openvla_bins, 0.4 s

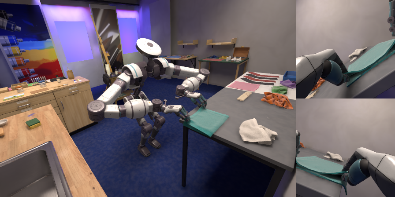R 287 150 1008, 72 69 6, 44 -39 -81, 0, tips 22 46 153, 30 68 156, 5 63 154. L 468 70 1158, 58 81 -7, -44 38 81, 0, tips 22 -48 154, 26 -67 155, 6 -64 154. Base. Camera 1407, -8 -91 -41

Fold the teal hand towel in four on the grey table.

128 128 128 128 128 128 45 127 116 131 128 137 129 129 137 129 128 128 128 128 128 128 47 127 142 130 129 118 129 128 120 128 128 128 128
